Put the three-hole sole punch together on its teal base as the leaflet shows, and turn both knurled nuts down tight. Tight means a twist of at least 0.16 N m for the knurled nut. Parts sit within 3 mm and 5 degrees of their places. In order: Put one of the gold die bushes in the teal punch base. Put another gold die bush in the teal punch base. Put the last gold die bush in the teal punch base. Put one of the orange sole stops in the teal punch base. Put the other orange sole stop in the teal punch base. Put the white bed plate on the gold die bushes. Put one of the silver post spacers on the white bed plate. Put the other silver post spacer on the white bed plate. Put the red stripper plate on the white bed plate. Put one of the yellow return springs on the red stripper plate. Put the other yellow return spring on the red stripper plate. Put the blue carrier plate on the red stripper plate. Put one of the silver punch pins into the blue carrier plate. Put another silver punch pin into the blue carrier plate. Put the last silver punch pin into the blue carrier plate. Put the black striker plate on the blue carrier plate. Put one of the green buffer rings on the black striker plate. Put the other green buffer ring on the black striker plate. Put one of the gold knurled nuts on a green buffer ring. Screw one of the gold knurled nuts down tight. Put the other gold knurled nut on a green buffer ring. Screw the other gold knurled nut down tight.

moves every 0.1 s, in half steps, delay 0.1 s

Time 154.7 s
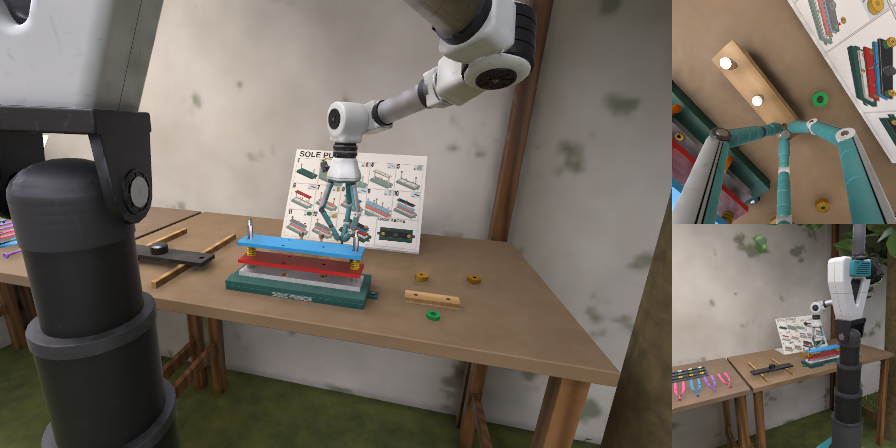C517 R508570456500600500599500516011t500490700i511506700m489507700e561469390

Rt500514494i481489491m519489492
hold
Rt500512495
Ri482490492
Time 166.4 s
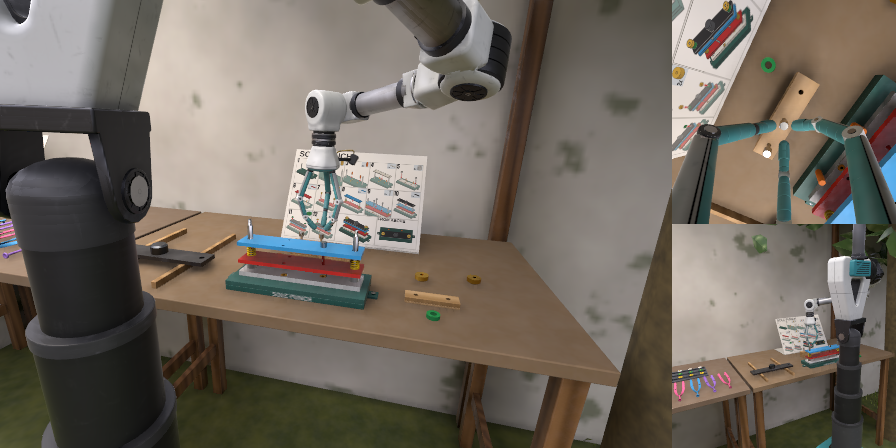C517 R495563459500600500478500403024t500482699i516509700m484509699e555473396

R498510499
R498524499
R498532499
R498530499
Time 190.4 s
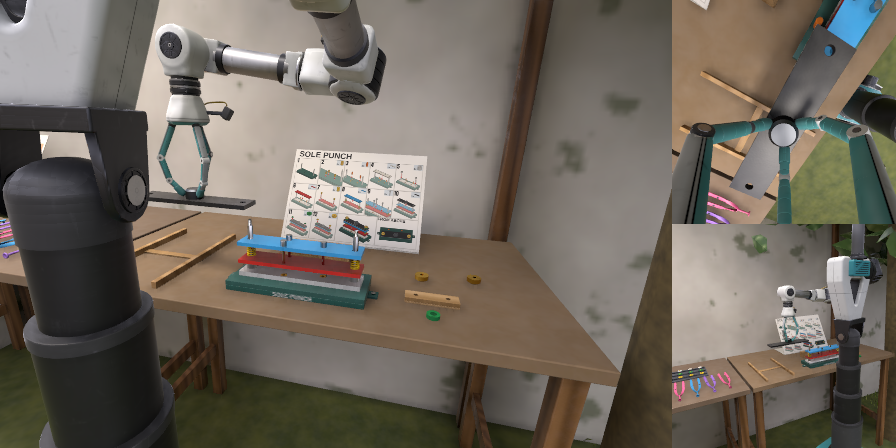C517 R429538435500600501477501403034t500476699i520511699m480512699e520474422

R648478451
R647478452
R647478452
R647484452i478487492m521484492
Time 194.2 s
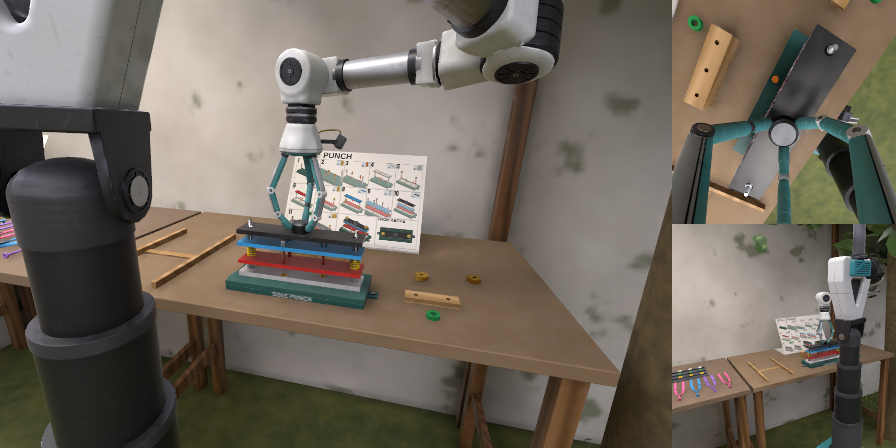C517 R485552417500600500477500403035t500475699i520512700m480512699e566468383

Rt500499500i501501500m499501500
Rt500499500i501501500m498501500
R498498499t500498500i502501500m498501500
Rt500496500i505502500m495503500
Rt500496500i504502500
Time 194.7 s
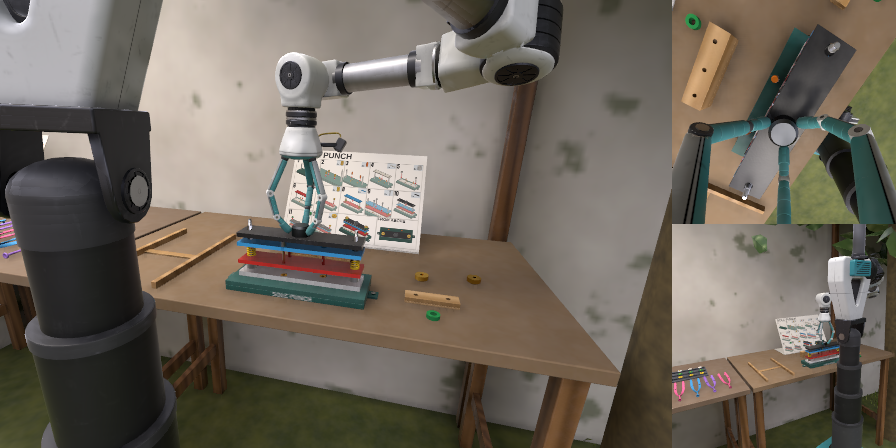C517 R485552417500600500477500403041t500472699i523513700m477513700e566468383

Rt500498500
hold
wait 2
R498476499
R501458503t500502500i497498500m503498500
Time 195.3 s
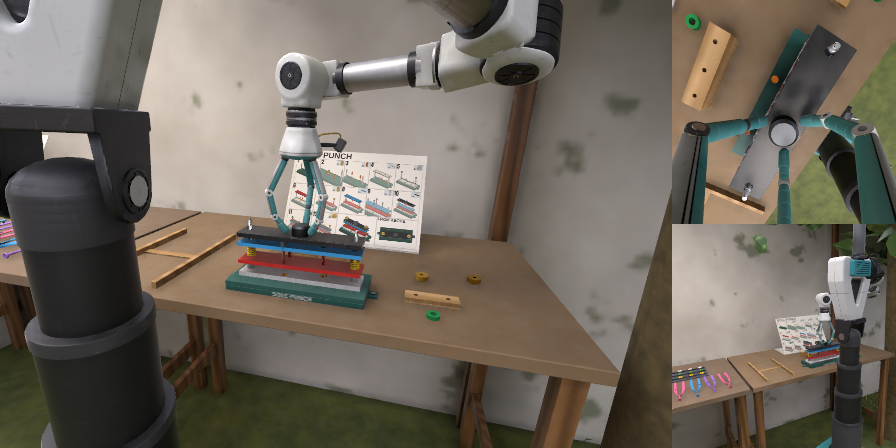C517 R486552417500600500477500403049t500469699i526515700m473516700e566468383

R512452526502502501500t500504500i495497500m505497500
R526464552500506500500t500504500
R545490589500514500500t500501500i498499499
R561516613500520500500t500506499i492496498m508496498
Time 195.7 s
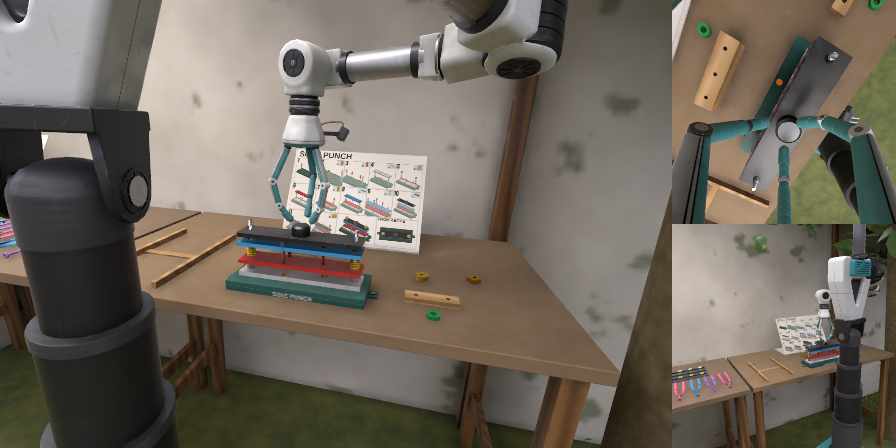C517 R487546421500600500476500403040t500473699i522513700m477513700e566466383

R567538629500524500500t500502500i500501500m501500500
R572550632501524498500t500503500i496498500m504497499e486508522
R569558633501526498500t500498501i504502501m497502501
R570564631503526499500
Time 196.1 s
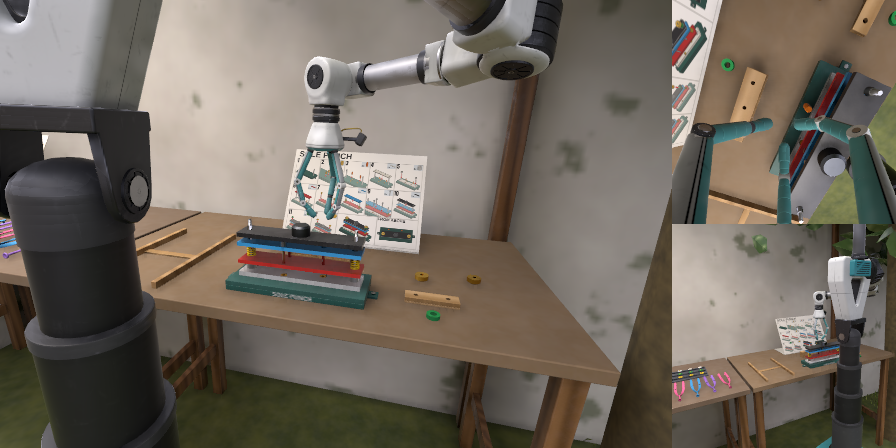C517 R498551441499600499464499407032t500476699i519511699m481511699e565466385

R566572623503526499500t500499500
R562582614503526499500
R550588592504524498500m499500500
R538588570504522498500
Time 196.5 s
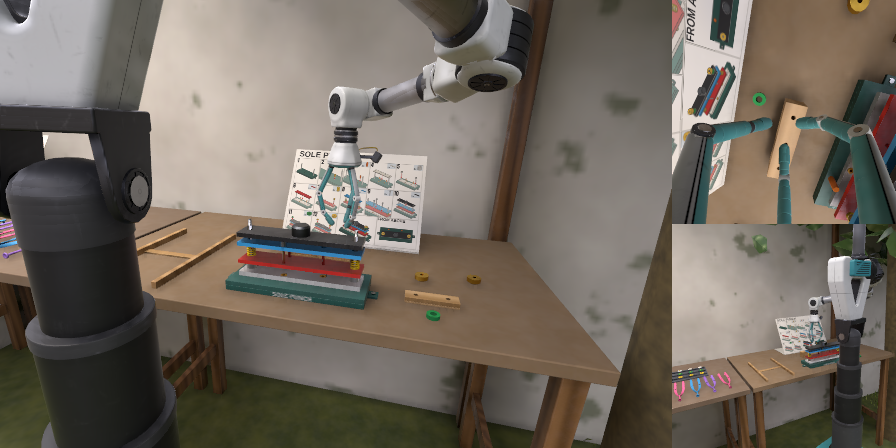C517 R509563463499600499450498413036t500475699i521512699m479512700e559471392

R522576540
R510562518503508499500
R501536506503504499500
hold
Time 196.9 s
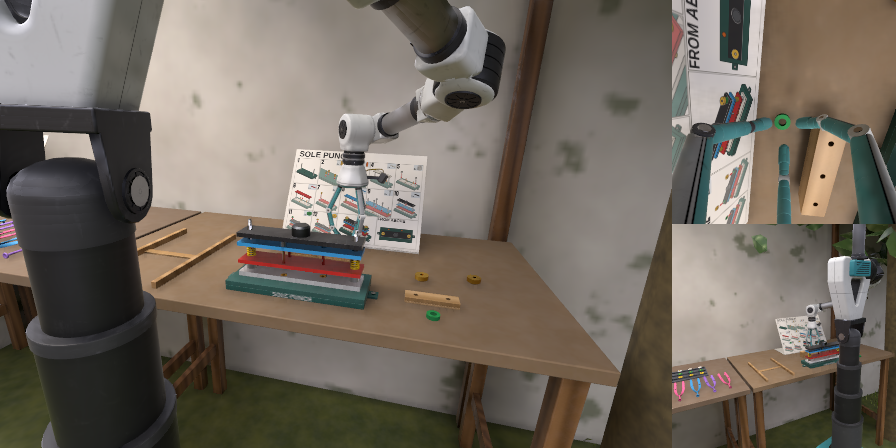C517 R515578472500600499442499419037t500475699i521512699m478512700e553478397

hold
R497498498
hold
hold
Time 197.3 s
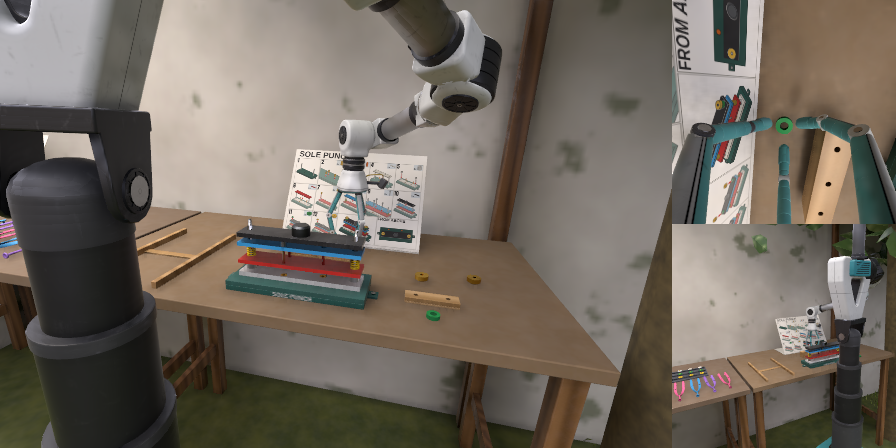C517 R515579473500600500441500419037t500475699i521512699m478512700e553478397

R497510498
R499522497
R499530497
R499526497
R499516497
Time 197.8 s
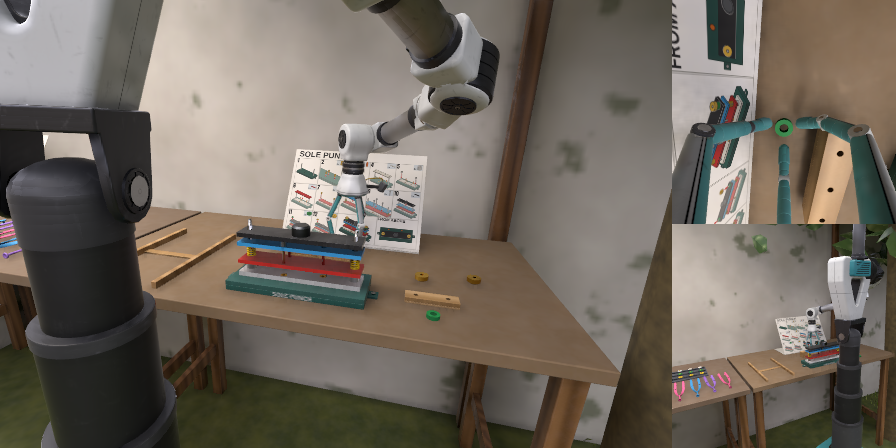C517 R515582473500600500441500419037t500475699i521512699m478512700e552479397

hold
hold
Rt500502500i498499500m502499500
Rt500504500i496497500m504498500
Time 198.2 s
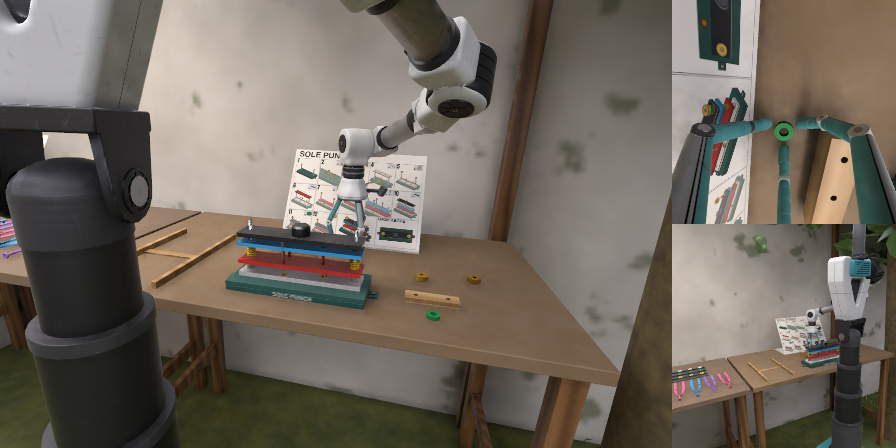C517 R515584473500600500441500419037t500475699i521512699m478512699e551480397

Rt500504500
Rt500504500i496498500m504498500
Rt500504500i496498500m504498500
Rt500504500i496498500m504498500
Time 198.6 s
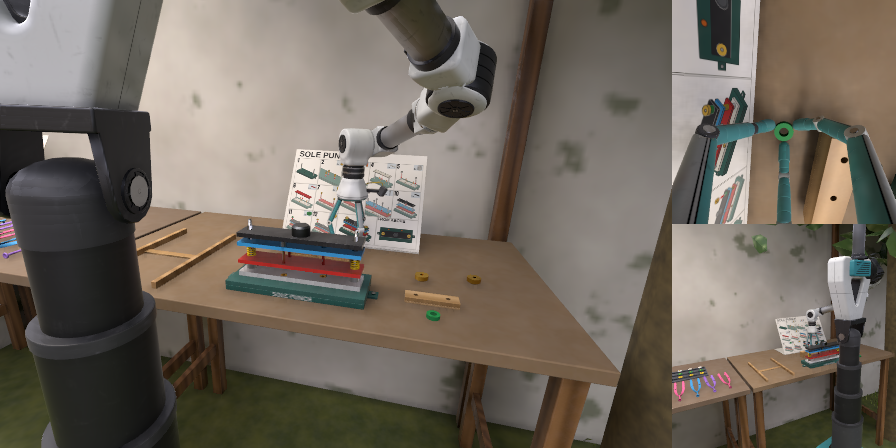C517 R515584473500600500441500419027t500481699i517510699m483510699e551480397

Rt500504500i496498500m504497500
Rt500499500i500499500m504497500
Rt500503499i496497499m504497499
Rt500507498i491495497m509495497
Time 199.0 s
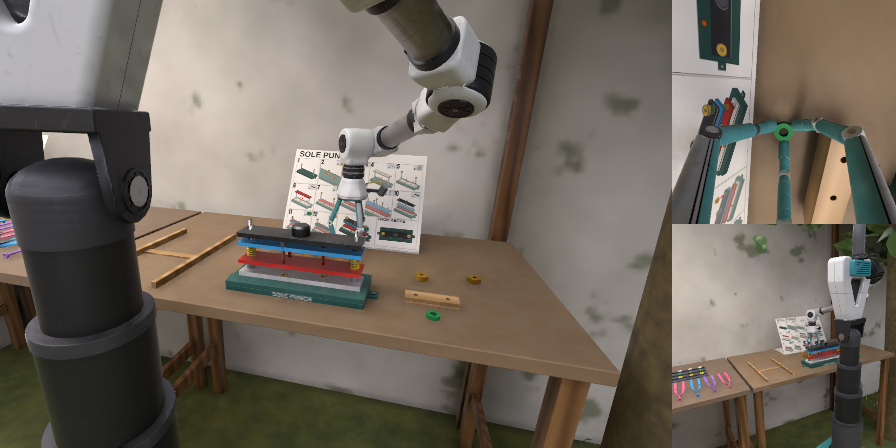C517 R515584473500600500441500419023t500482700i516509700m485509700e551480397

Rt500511496i487493495m511493495
Rt500510497
Rt500509497
R497498498i490493496
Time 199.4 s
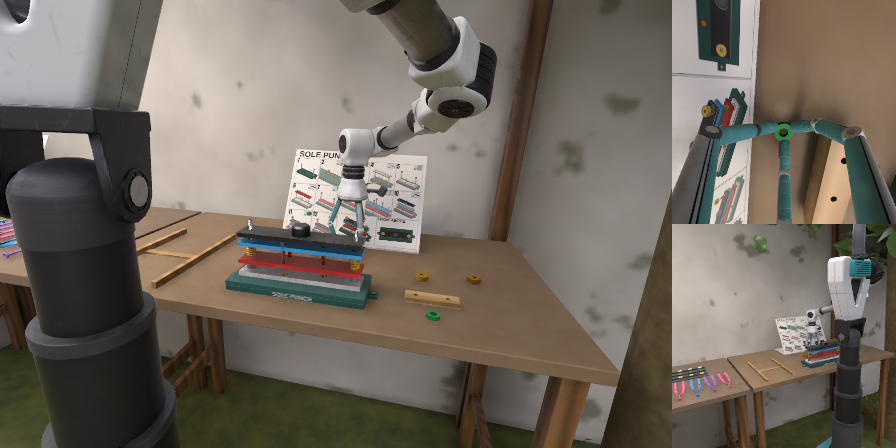C517 R515584473500600500441500419019t500484699i514508699m486508699e551480397

hold
hold
R495476497
R491452492
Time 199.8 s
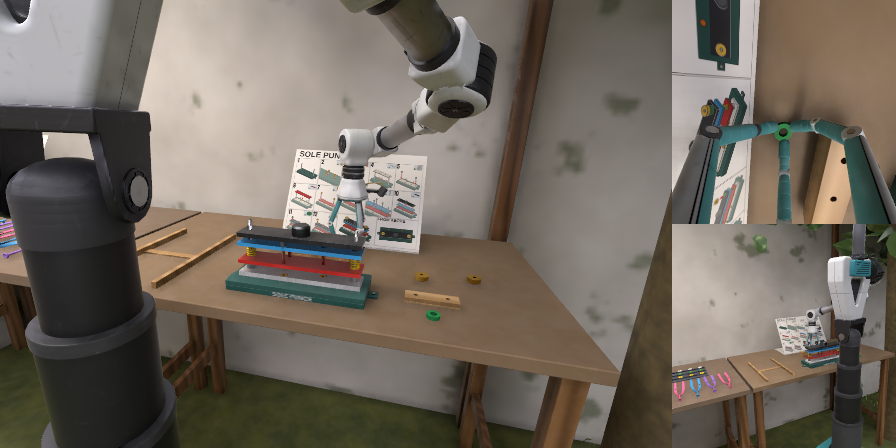C517 R515584472500600500441500419018t500484699i514508699m487508699e551480397

R474422478500496500500
R451404459500490500500
R423400439500484500500
R407406423498480499500
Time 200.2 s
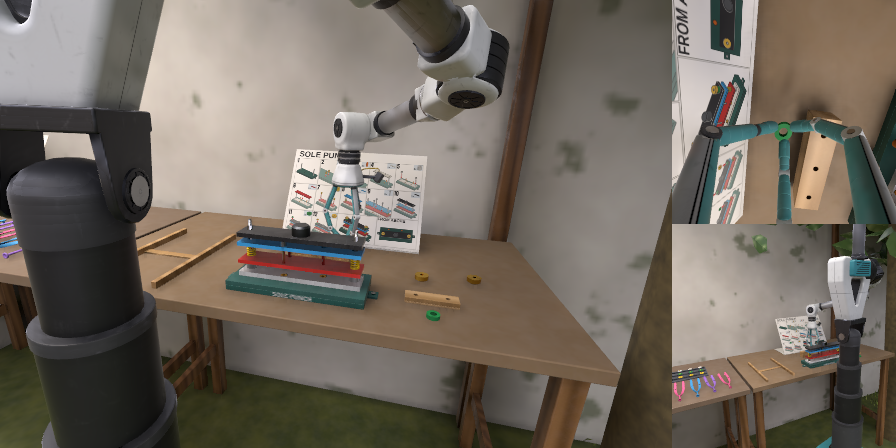C517 R510572469500600501444501417018t500484698i514508699m487508698e554476395

R394418413498478499500
R389428407498478499500
R386436403497478501500e498486511
R386438403497478501500
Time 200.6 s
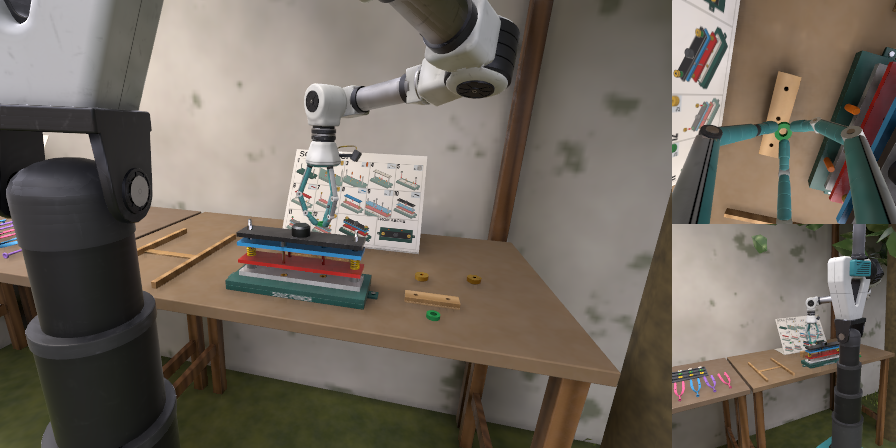C517 R493559454501600501454501411018t500484698i514508699m487508698e557472394

R385438405497476501500
R385440405497476501500
R389444407499476502500
R394452410500478500500
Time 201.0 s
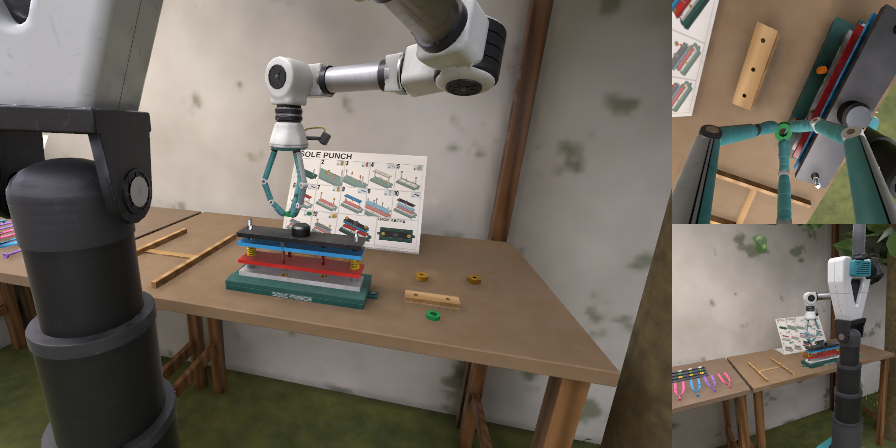C517 R474549439500600500467500406018t500484698i514508699m487508698e554471399

R408462422500482500500
R424476437498486499500
R448496455m509493497
R470512473
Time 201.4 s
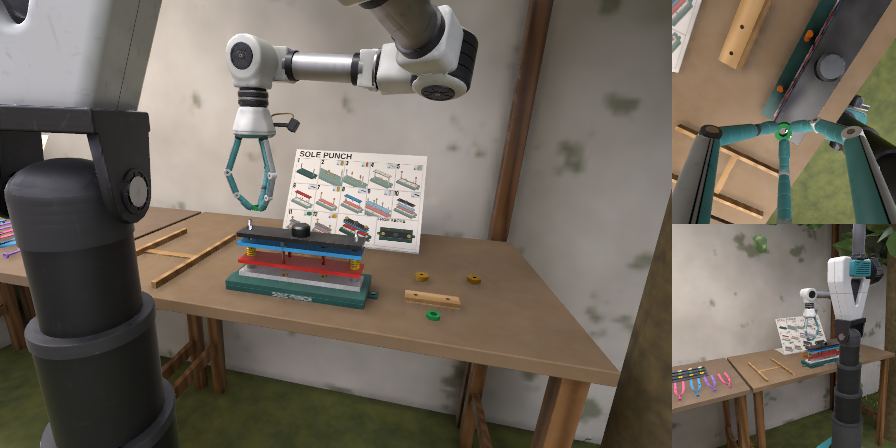C517 R459544426500600501477501403018t500484698i514508699m487508698e546473406

R485514486499498502500
R493508493
hold
hold
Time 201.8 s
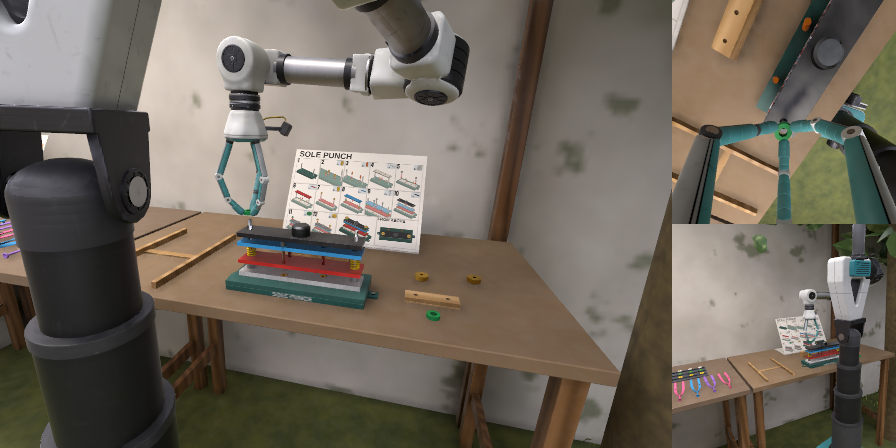C517 R457546424500600500478500402018t500484698i513508699m487508699e544475407

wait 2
R498502499
R500508500
R500510500
R498512499
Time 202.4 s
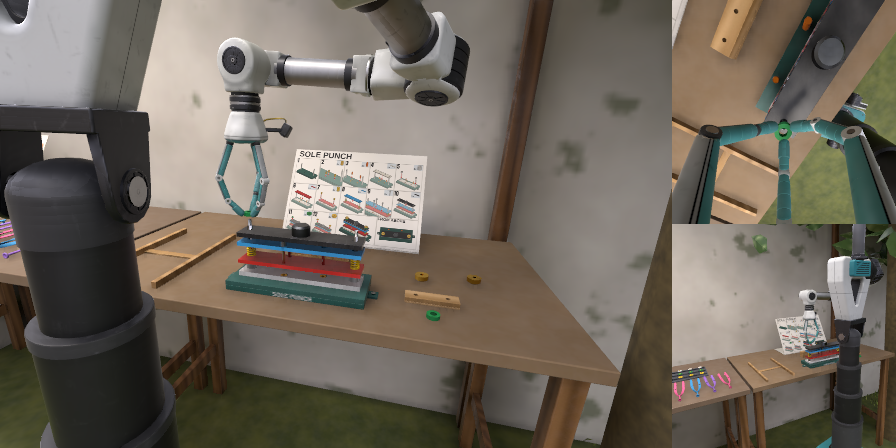C517 R457547424500600500478500402018t500484698i513508699m487508699e544475407

R497512498
R497512498
R497510498
R498510499
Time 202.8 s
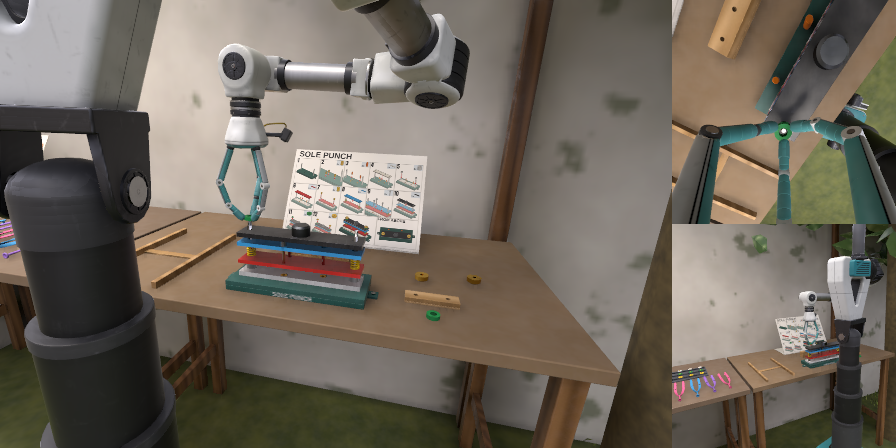C517 R457549424500600500478500402018t500484698i513508699m487508699e544477406

R499510497
R499512497
R498512496t500508498i491492497m509492496
R497512498
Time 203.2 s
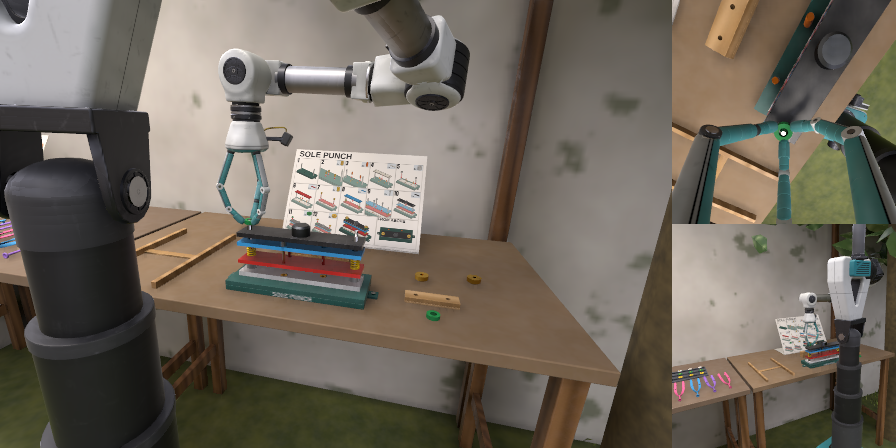C517 R457551424500600500478500402019t500484699i514508699m486508699e544477406

R497512498
R498510499t500507498i493495497m507495497
Rt500503499i497498499m502498499
R498502499t500499500i500501500m499500500
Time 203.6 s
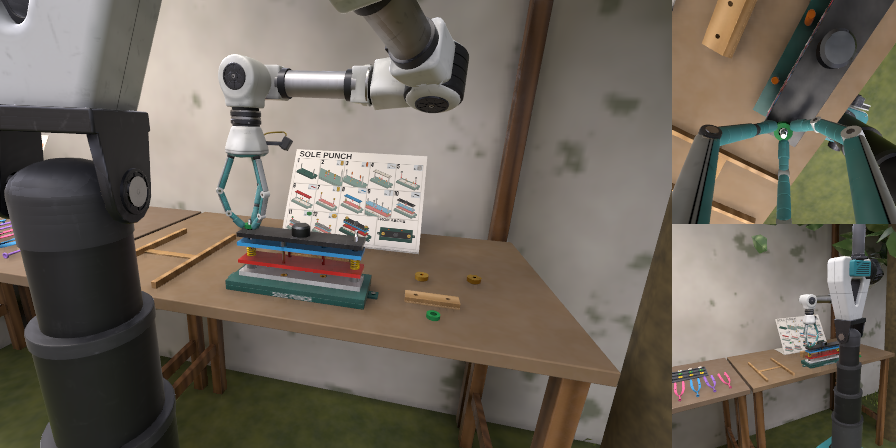C517 R457553424500600500478500402020t500483699i514508699m486508699e544478406

Rt500499500i501501500m499500500
Rt500498500i502501500m499501500
Rt500498500i502501500m498501500
Rt500496500i503501500m497502500
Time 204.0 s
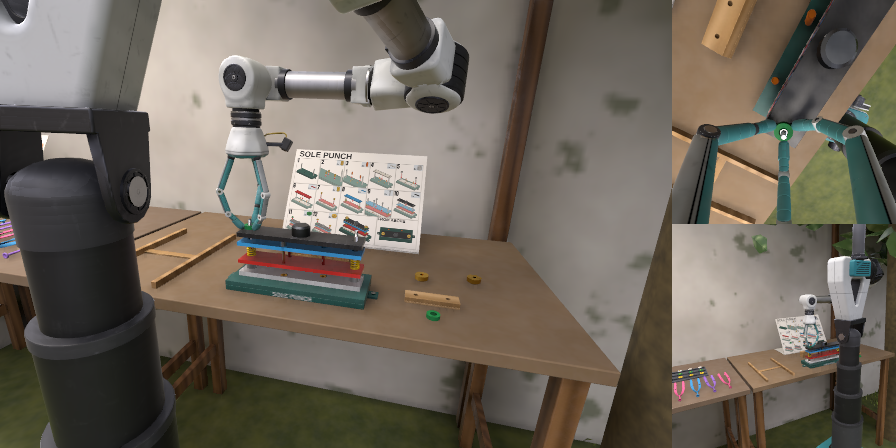C517 R457553424500600500478500402025t500481699i516509699m484509699e544478406

Rt500497500i503501500m497502500
Ri503501500
Rt500499500i502501500m498501500
Ri501501500
hold
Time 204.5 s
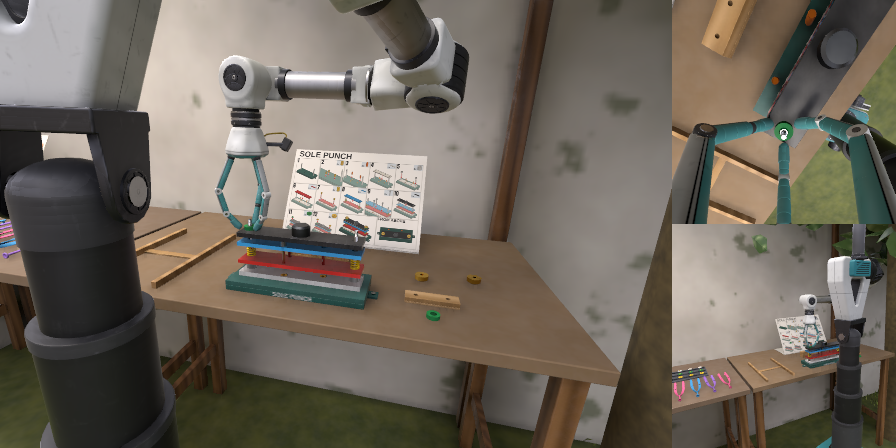C517 R457553424500600500478500402034t500477699i520511699m480512699e544478406

hold
R498478496
R500456496t500498500i501501500m499501500
R518438490501502498500e525464495
R542436482499504497500i501501500
